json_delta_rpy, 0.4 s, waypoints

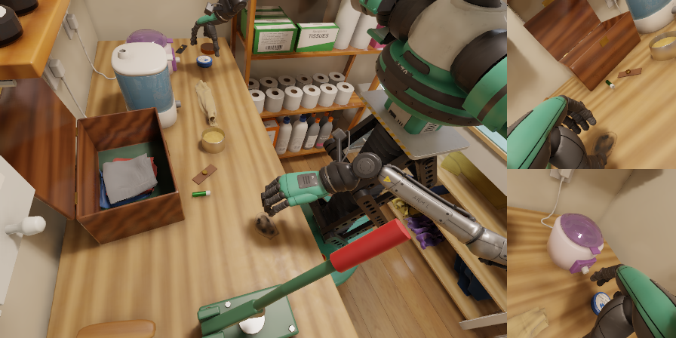R 509 -514 140, 8 2 -100, 63 -77 3, 96, tips 16 -11 123, 24 104 125, 6 105 125, -10 40 66, -21 39 60. L 429 155 85, 16 -8 -98, -96 20 -18, 44, tips 15 -17 124, 21 -76 125, 4 -76 125, -13 -77 122, -28 -78 109. Base. Camera 630 441 614, -24 -58 -78, -96 26 10

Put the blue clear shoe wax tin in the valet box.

{"right": {"position": {"x": -10.1, "y": -130.7, "z": -70.8}, "rotation": {"roll": 1.5, "pitch": 1.3, "yaw": -14.3}, "index": {"index_x": 0.0, "index_y": -0.1, "index_z": 0.0}, "middle": {"middle_x": 0.0, "middle_y": -0.6, "middle_z": 0.1}, "ring": {"ring_x": -0.1, "ring_y": 0.3, "ring_z": 0.3}, "little": {"little_x": 0.3, "little_y": 0.1, "little_z": 0.3}}, "left": {"position": {"x": 0.1, "y": -0.3, "z": -0.3}, "grip": 0.46, "thumb": {"thumb_x": 0.1, "thumb_y": 0.2, "thumb_z": 0.0}, "index": {"index_x": 0.0, "index_y": -0.1, "index_z": 0.0}, "middle": {"middle_x": 0.0, "middle_y": -0.1, "middle_z": 0.0}, "ring": {"ring_x": 0.0, "ring_y": -0.1, "ring_z": 0.0}, "little": {"little_x": 0.0, "little_y": -0.2, "little_z": 0.0}}}
